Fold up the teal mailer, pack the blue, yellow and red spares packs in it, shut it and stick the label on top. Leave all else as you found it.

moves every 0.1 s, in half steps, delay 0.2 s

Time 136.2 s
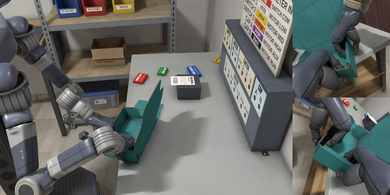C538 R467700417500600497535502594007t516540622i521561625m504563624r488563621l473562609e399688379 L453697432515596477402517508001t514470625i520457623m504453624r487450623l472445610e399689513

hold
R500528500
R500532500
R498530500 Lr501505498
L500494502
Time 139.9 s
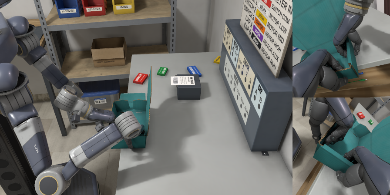C538 R474700433500600496502504600008t516539622i520561625m504562624r488563621l473562609e416681379 L455694442522596483405518475005t514473625i520455623m504450624r487446623l473442610e398689511

L492442501489528494500t501496499i501488498r501492499l500494499
L500452498486532492500t501494500i501491501r500494500
L503468493484534493500
L510484488484534493500m500499500
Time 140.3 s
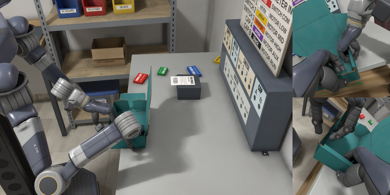C538 R474700433500600496503504600008t516539622i520561625m504562624r488563621l473562609e415681379 L453683442522594473403521491020t515473624i521439623m504438625r488437622l472433609e398690514

L520492484487534494500l500501500e496506533
L529496479487534496500
L535496478487532496500
L522498486491520497500
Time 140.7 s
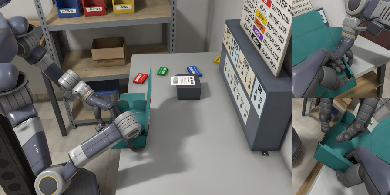C538 R474700433500600496503504600008t516539622i520561625m504562624r488563621l473562609e415681379 L456680438518589458404526514019t515470625i521436625m504437625r487436622l473434609e398691521

hold
L500500498500502500500
hold
Lr500496501
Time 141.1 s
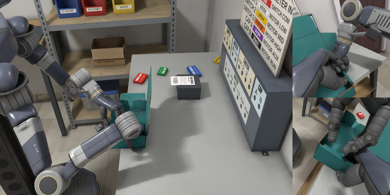C538 R474700432500600497503503600007t516539622i521561625m504562624r488563621l473562609e415681379 L460679436513587452407528525018t515470625i521436625m504437625r488439621l473434609e398690522

L501500504502498502500t500503499i500497500m501496500r500492501l500497500
L504492532513494504500m501495500r500491501
L511486559523488506500t500502500m500495500r500491500
L519492562528486511500m500496501r500498500
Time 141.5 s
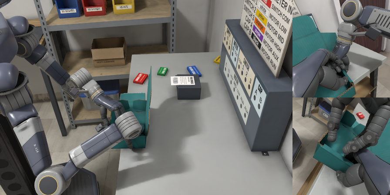C538 R474700432499600497503503600007t516539622i521561625m504562624r488563621l473562609e416681379 L460678438513589456406526524022t515472624i521434625m505435625r488433622l473432609e400689522

L529502550531486515500m499500500r500502500
L541512537529488517500m500501500r500503500
L548522528525488516500
L539534515519490513500m500501500
